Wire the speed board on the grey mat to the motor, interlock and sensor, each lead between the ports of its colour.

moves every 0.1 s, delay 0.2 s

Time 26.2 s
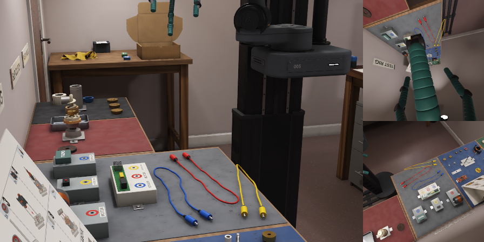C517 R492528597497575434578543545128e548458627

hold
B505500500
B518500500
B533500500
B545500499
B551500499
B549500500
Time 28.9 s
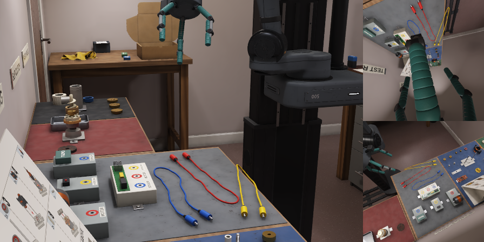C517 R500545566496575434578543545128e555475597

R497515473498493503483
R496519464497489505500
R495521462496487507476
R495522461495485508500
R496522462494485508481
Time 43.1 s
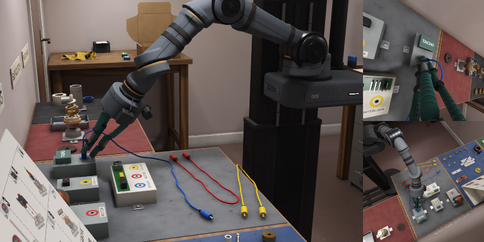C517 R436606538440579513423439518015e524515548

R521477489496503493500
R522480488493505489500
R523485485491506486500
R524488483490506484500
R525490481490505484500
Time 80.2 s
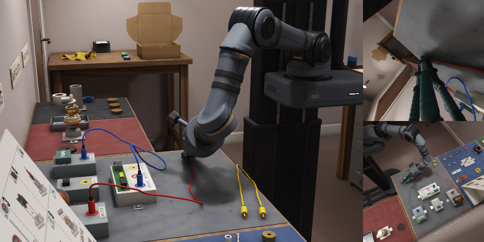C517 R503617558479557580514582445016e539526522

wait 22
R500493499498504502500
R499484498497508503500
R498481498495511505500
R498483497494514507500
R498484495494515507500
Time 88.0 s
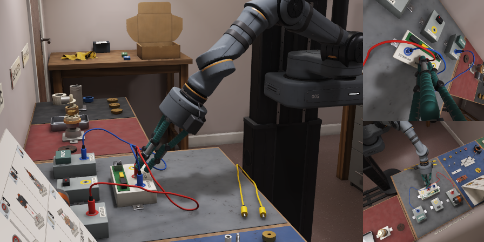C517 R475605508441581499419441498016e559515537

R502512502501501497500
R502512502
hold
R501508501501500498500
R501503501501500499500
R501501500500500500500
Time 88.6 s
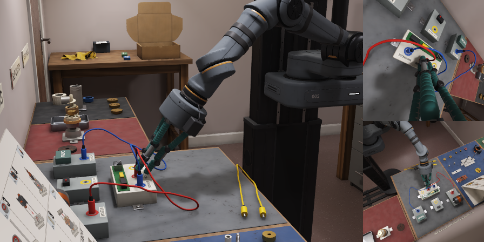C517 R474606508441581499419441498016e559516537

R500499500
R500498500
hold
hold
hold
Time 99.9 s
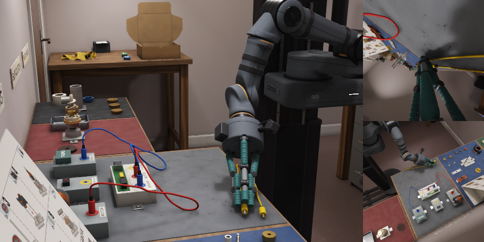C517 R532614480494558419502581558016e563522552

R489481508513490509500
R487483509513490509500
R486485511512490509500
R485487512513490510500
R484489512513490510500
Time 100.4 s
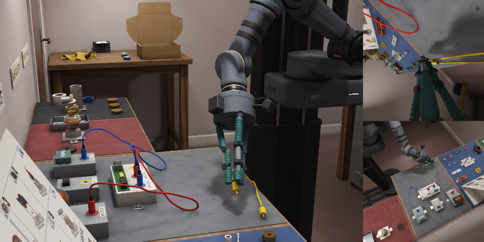C517 R526602485496575434476563574016e565504551

R484491512513490509500
R483492513513490509500
R482493514513490509500
R483495514512490509500
R483496514513490510500
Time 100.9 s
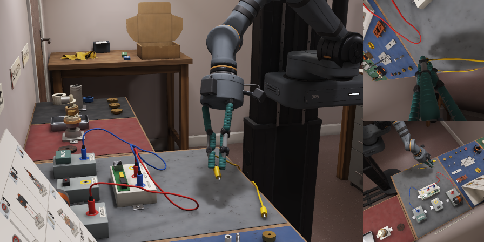C517 R518597491492587452455540580016e564497549

R483497514513490510500
R482498514513490509500
R481499514513490509500
R482500514513490510500
R482501514513489510500
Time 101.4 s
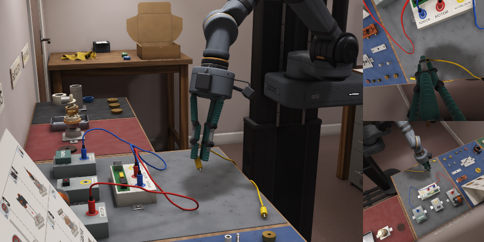C517 R508596499483594472435511575016e562494546

R482502514513490510500
R481503514513490510500
R482503513513490510500
R482504513513490510500
R482505513513490510500
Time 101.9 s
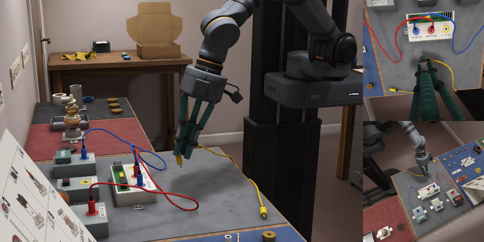C517 R498597507469595490422481560015e561496543

R480505513513490510500
R480506513513490509500
R480506512513490510500
R479506512513491510500
R476506513511492508500
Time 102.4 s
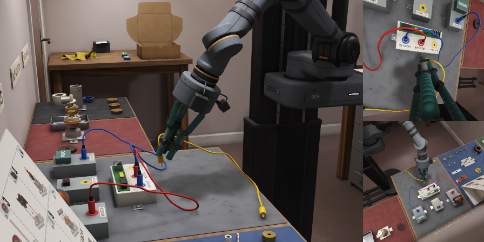C517 R487599514453588505419454536016e561501539

R471505514509494506500
R472504512505496504500
R479502509
R489500505
hold
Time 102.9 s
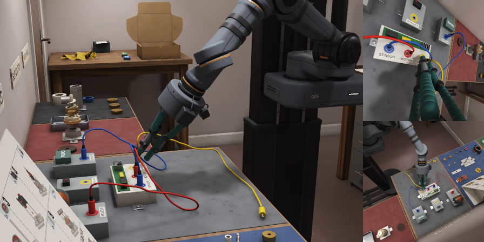C517 R473602520442580512422441519016e556509538

hold
hold
hold
hold
hold
hold
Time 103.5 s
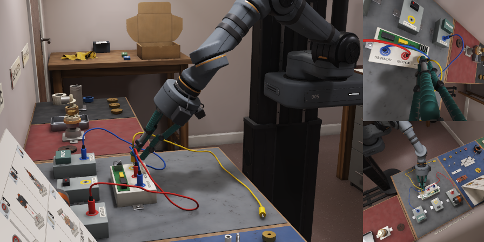C517 R471602521442580512422441519016e554509538

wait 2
R500503500
R501507500
R501508500
R500507500500500499500
R500507501
R500508501
R501509501500500498500
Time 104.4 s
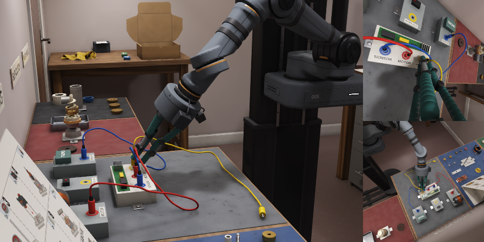C517 R471604521442581512422441519015e554511538

R501510501
R501512502
R501511502
hold
hold
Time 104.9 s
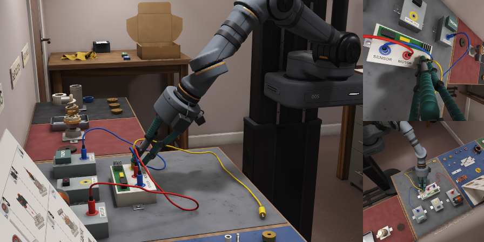C517 R471606521442581512422441519015e553512538

R501507501
R501503500500501499500
R500501500
R500499500500500500500
hold
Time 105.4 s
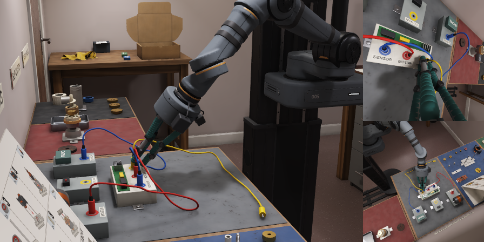C517 R471606521442580512422441519015e553512537

hold
hold
hold
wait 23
R500499500500500501520
hold
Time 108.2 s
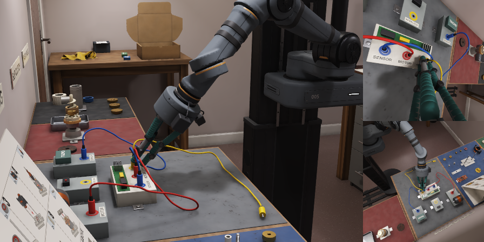C517 R471606521442581512422441519015e553512538

R502498499500500500500
R509488497499501499500
R517477495497503497500
R522476493492506494500
R522481492489509492500
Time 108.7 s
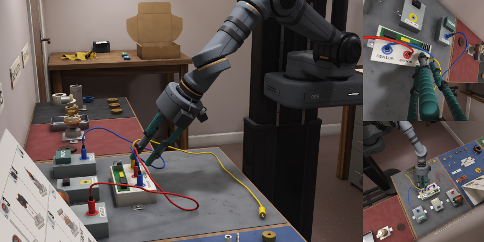C517 R475601519443581511421442522035e557507538

R521486492488511490500
R522488491487511490500
R524491491487510490500
R525492491487510490500
R524494490487511490500
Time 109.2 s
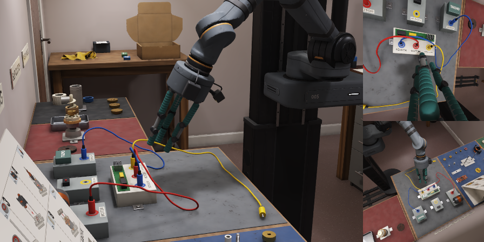C517 R486593515457590501420461545035e559498542

R524496489487510490500
R524497489487510489500
R524497491487511490500
R525499491486511490500
R525500490486510490500
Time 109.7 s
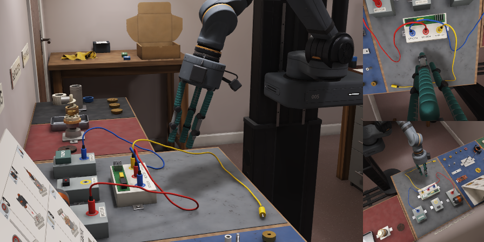C517 R500590510473595486426489567035e562491547

R524500490487510490500
R524502490488510490500
R524503490487510490500e506501507
R524503490487510490500e507503507
R525504490487510491500
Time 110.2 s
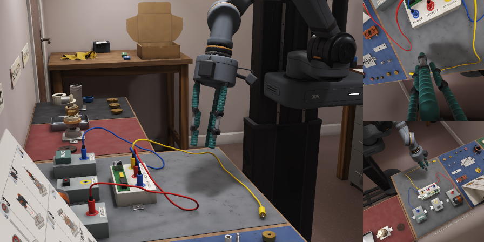C517 R513590504485593466442520579035e566488551

R525506489487510490500
R523507489487510490500
R523507490487510490500
R523509490487510491500
R522510490487511491500
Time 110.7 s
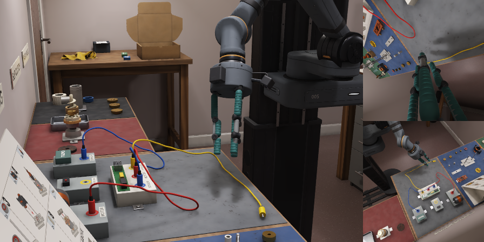C517 R527593498493584446464548580035e570490555

R521512490487511490500
R521513490487510490500
R519515490487510491500
R517518490488510491500
R512522491490509492500
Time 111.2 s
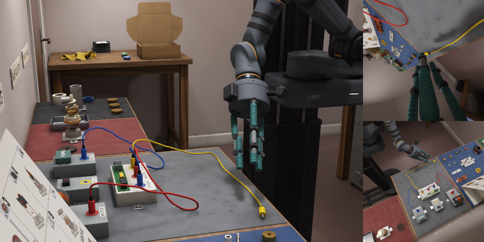C517 R538599493495569428490572569035e571498558

R508524492492507494500
R504515495495504497500
hold
hold
hold
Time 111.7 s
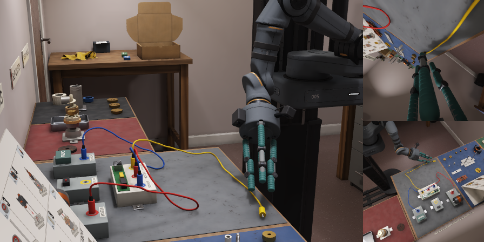C517 R543609489492558419506581558035e567512557

R500506490500500500495
R499512480500499500493
R498513478
R498511482
R499509489
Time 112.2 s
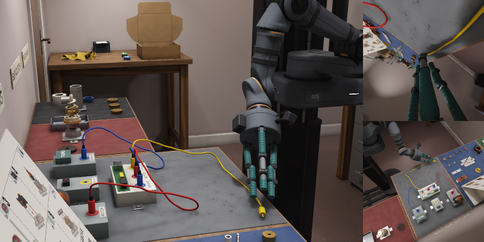C517 R543612483493558419505581558028e567514554

R500508493500500501471
R499506496
R500504499
hold
hold
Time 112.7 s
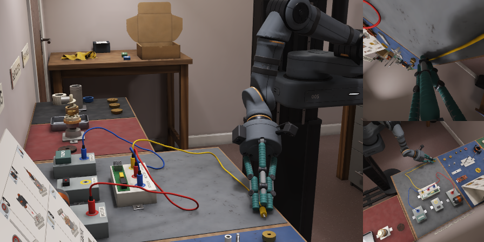C517 R542616478493558419505581558018e566520549

hold
hold
hold
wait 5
R499491501501500500500
R497479501503499501500
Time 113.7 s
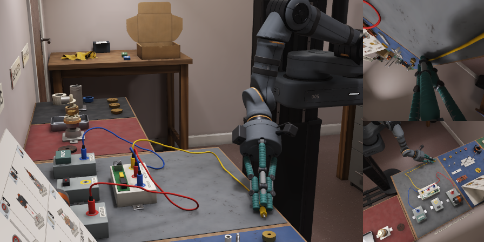C517 R542617478492558419505582558016e566520549

R492469500507495504500
R487466501510492507500
R481467502512491509500
R477470503513490509500
R473473504513490509500
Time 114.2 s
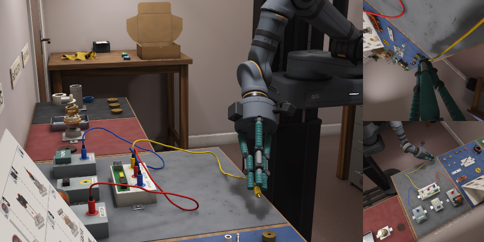C517 R538603479494567426494574567016e570507550

R470476505512491509500
R469480505512491509500
R469483505512491508500
R469485506512491508500
R468487506512491509500
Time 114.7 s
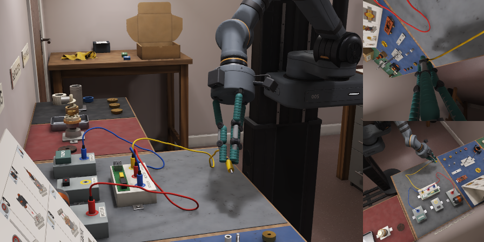C517 R523589482492582443469552579016e567492548

R467489506512490509500
R465490507512490510500
R464492508513490510500
R464493508513491510500
R464495508513491510500
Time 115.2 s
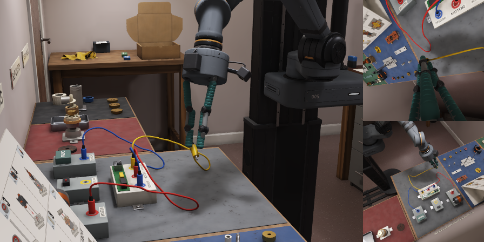C517 R503582486485592464446523581016e557492544

R464497508513490510500
R464498508513490510500
R463499508513491510500
R463501508512491509500
R463503508512490509500
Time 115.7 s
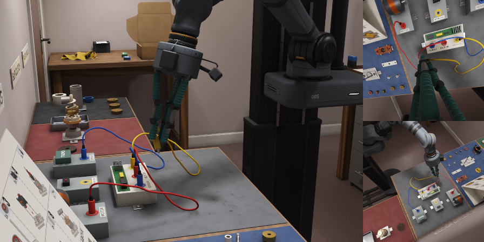C517 R482580490473595483430492571016e547498538

R463506508513490510500
R464507508513490510500
R465509507512490510500
R465512508512490510500
R467516508513491510500
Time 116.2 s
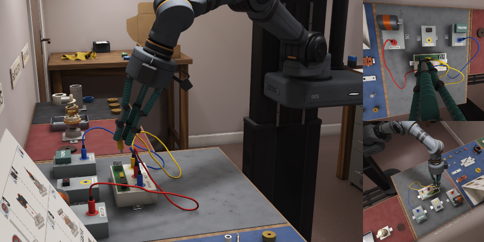C517 R464583494460591498423467554016e538507534

R469520507512491510500
R473526505511491510500
R479530505510492508500
R487528503507494505500
R494521501503497503500
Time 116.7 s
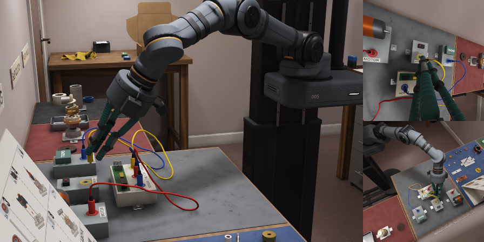C517 R447594498443582510424443531016e532521530

R499512500
hold
hold
hold
hold
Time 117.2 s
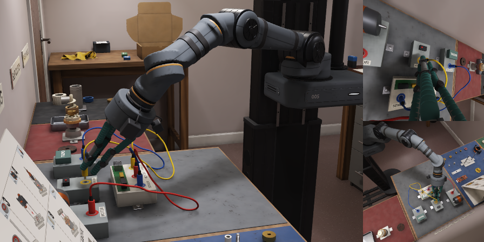C517 R445602498440579512425439525016e531528528

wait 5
R500503500500500499500
R500507501
R500508501500500499500
R500507500500500499500
R501508500
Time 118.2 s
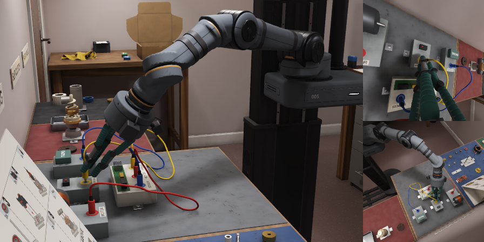C517 R445604499441580512424440525016e530528528

R501509501500500498500
R501511501
R502513501
R502514501500500497500
R502516502
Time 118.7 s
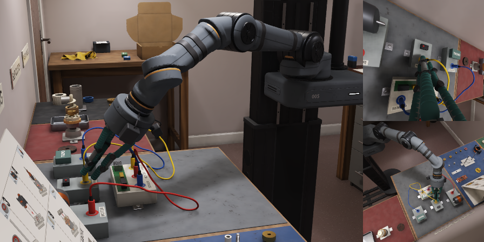C517 R444605499441580512424440525016e529530528

hold
hold
R501508501501501498500
R501504500500501499500
R500501500
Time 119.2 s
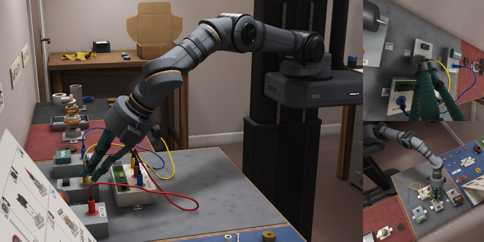C517 R445606499441580511424440525016e529530528

R500499500500500500500
hold
hold
hold
R500499500500500500519
R502497500
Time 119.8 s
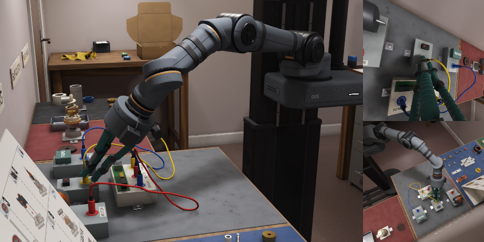C517 R445606499441580512424440525016e530530527

R509486498
R517474496
R522463495
R522457495500500500509
R520455496
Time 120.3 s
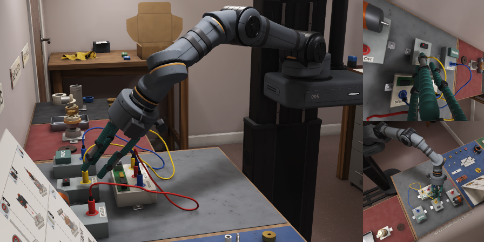C517 R448600498441580512424440525035e533524527

R518454497501501500527
R516453497
R513453497500500499533
R510456498
R508464499
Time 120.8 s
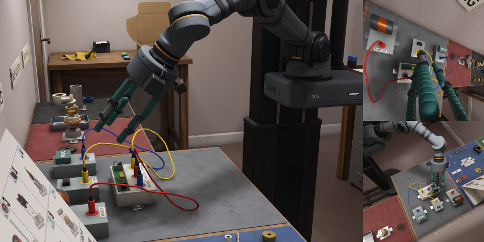C517 R459575496440579512424439525055e543509529

R505479499501501500500
hold
hold
hold
hold
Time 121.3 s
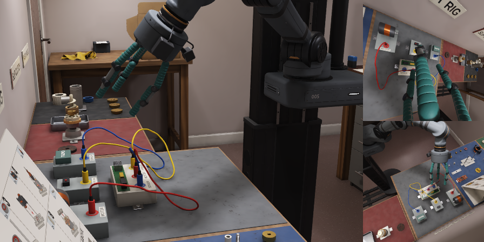C517 R463560495441580512424440525081e545504530

hold
hold
hold
hold
hold
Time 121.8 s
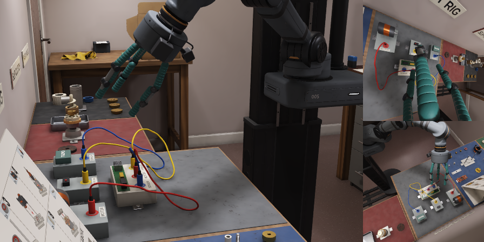C517 R463560495441580512424440525081e545504530

hold
hold
hold
hold
